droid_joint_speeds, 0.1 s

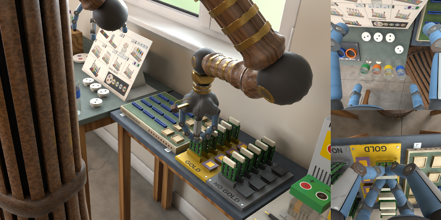R joints 82 49 -132 112 35 -77 29, 417 -255 79, 0 -1 -100, 91 41 0, 9, tips 0 -15 177, 13 -3 176, -2 13 177, -14 2 176. L joints -47 43 84 111 -44 -107 67, 597 346 297, 3 2 -100, 49 -87 0, 195, tips 0 110 179, 110 0 179, 0 -110 179, -110 0 179. Torso joints 592. Base. Camera -545 -709 791, 74 45 -50, 55 -84 5

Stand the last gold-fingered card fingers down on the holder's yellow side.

[0.00, -0.01, -0.01, -0.04, -0.01, 0.03, -0.01, 1.00, 0.000, 0.016, -0.016, -0.016, 0.000, -0.020, 0.000, -0.020, -0.030, 0.021, 0.000, -0.026, 0.00, 0.00, 0.00, 0.00, 0.00, 0.00, 0.00, 0.00, 0.000, 0.000, 0.000, 0.000, 0.000, 0.000, 0.000, 0.000, 0.000, 0.000, 0.000, 0.000, 0.000, 0.000, 0.000, 0.00]
